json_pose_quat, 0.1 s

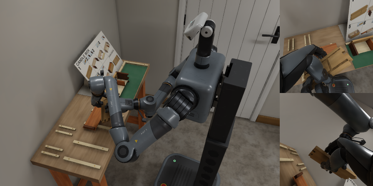R 459 197 179, 80 27 -54, 37 49 79, 24, tips 17 26 124, 25 68 124, 6 66 125, -13 40 66. L 507 153 190, -36 -47 -81, -81 -27 52, 70, tips 16 -3 124, 27 -89 125, 6 -90 125, -14 -43 56. Base. Camera -102 900 1162, 33 -64 -70, -90 -44 -3
{"right": {"position": [0.459, 0.197, 0.179], "rotation": [0.344, 0.378, 0.792, 0.334], "gripper": 0.024, "thumb": [0.017, 0.026, 0.124], "index": [0.025, 0.068, 0.124], "middle": [0.006, 0.066, 0.125], "ring": [-0.013, 0.040, 0.066]}, "left": {"position": [0.507, 0.153, 0.190], "rotation": [0.310, 0.798, -0.517, -0.024], "gripper": 0.070, "thumb": [0.016, -0.003, 0.124], "index": [0.027, -0.089, 0.125], "middle": [0.006, -0.090, 0.125], "ring": [-0.014, -0.043, 0.056]}, "base": [0.000, 0.000, 0.000]}

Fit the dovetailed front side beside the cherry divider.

{"right": {"position": [0.462, 0.198, 0.177], "gripper": 0.016, "thumb": [0.017, 0.031, 0.124], "index": [0.025, 0.064, 0.124], "middle": [0.006, 0.061, 0.125]}, "left": {"position": [0.507, 0.153, 0.191], "gripper": 0.055, "thumb": [0.019, -0.040, 0.119], "index": [0.026, -0.070, 0.124], "middle": [0.006, -0.070, 0.122]}}
